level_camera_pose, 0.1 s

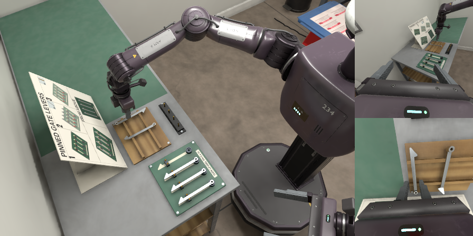R -276 892 611, -10 99 -6, 54 0 -84, 28. L 181 643 141, -88 36 31, 42 28 87, 110. Base. Camera 951, -6 84 54, 100 7 0
R431723403490599494554500416028 L545661285412536531542528587110 B500500500

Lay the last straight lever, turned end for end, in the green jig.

R432725403
